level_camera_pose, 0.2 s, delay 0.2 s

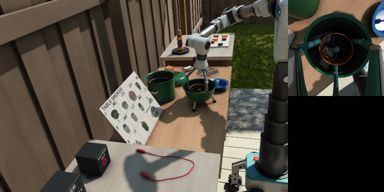R 245 752 1406, -10 100 2, 98 10 -18, 118, tips 0 -66 199, 57 34 199, -55 32 200. Base. Camera 1578, -7 47 88, 99 14 0
R561688601490600502598510482118t500500500i500500500m500500500 B500500500

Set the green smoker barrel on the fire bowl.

R558671604490600501599510487129t500495500i504502500m494504500
